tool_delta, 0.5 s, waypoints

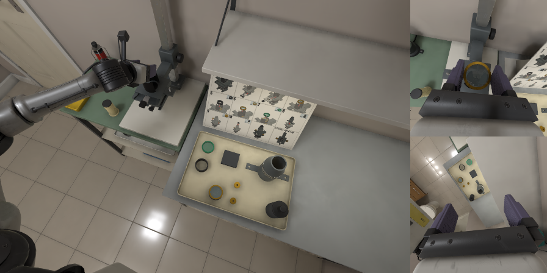R 144 106 308, -11 99 12, 61 -2 79, 94. L -213 522 499, 27 60 75, 94 0 -33, 54. Base. Head 24 66. Camera 817, 0 91 41, 100 0 0

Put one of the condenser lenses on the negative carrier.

R500500500 L491499510500500500490 B500500500
